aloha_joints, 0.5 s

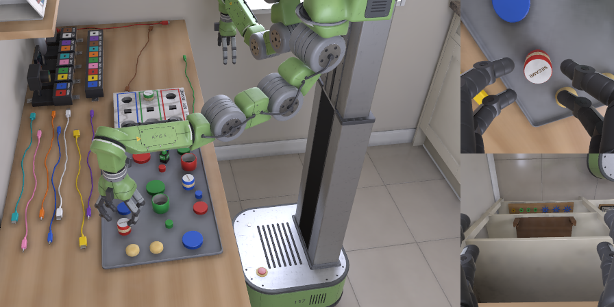R joints 73 -28 68 67 127 138 -35, 188 -542 -4, 0 0 -100, 0 100 0, 126, tips 18 -74 147, 18 74 147, -18 74 147, -18 -74 147. L joints 18 39 34 29 46 -128 3, 634 379 71, -1 0 -100, -91 42 1, 44, tips 18 30 146, 18 -30 146, -18 -30 146, -18 30 146. Torso joints 735. Base. Camera 546 1385 1157, -15 -74 -66, -98 17 3
[0.318, 0.679, 0.594, 0.508, 0.802, -2.239, 0.048, 0.35, 0.018, 0.030, 0.146, 0.018, -0.030, 0.146, -0.018, -0.030, 0.146, -0.018, 0.030, 0.146, 1.272, -0.482, 1.193, 1.173, 2.225, 2.410, -0.619, 1.00, 0.018, -0.074, 0.147, 0.018, 0.074, 0.147, -0.018, 0.074, 0.147, -0.018, -0.074, 0.147, 0.735, 0.000, 0.000, 0.000]

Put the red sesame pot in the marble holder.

[0.319, 0.672, 0.512, 0.545, 0.747, -2.146, -0.010, 0.23, 0.018, 0.022, 0.146, 0.018, -0.023, 0.146, -0.018, -0.021, 0.146, -0.018, 0.023, 0.146, 1.273, -0.495, 1.224, 1.152, 2.228, 2.406, -0.616, 1.00, 0.018, -0.074, 0.147, 0.018, 0.074, 0.147, -0.018, 0.074, 0.147, -0.018, -0.074, 0.147, 0.732, 0.000, 0.000, 0.000]
